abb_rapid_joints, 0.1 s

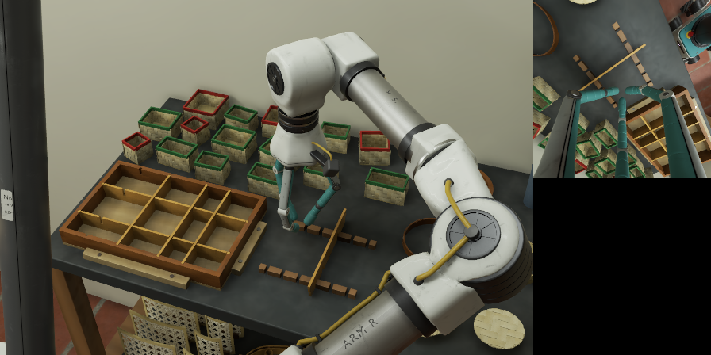R joints 155 47 -115 96 -61 96 114, 573 -192 77, 0 1 -100, -35 94 1, 15, tips 0 -14 199, 12 7 199, -12 7 200. Torso joints 108. Base. Camera -245 -419 920, 71 24 -66, 29 -96 -4
MoveAbsJ [155.3,46.8,-115.3,95.9,-60.5,95.5,113.6], vmax, fine, tool0;
g_MoveTo 15.1;
Set_thumb [0.0,-13.9,199.2];
Set_index [11.6,6.8,199.0];
Set_middle [-12.4,7.5,199.7];
Set_torso [107.8];
Set_base [0.0,0.0,0.0];

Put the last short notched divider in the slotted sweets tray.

MoveAbsJ [154.2,51.2,-115.5,96.9,-63.8,96.7,131.1], vmax, fine, tool0;
g_MoveTo 15.5;
Set_thumb [0.0,-14.4,199.1];
Set_index [11.8,6.8,199.1];
Set_middle [-12.5,7.7,199.6];
Set_torso [108.7];
